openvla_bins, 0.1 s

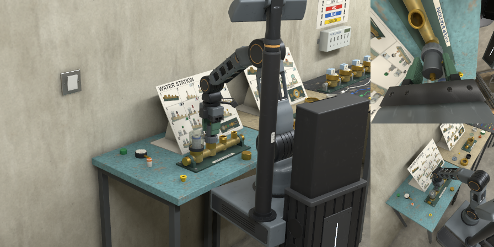R 103 23 2128, 0 94 34, 54 29 -79, 44. Camera 885, 0 -94 -35

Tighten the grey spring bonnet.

128 128 128 128 117 124 82
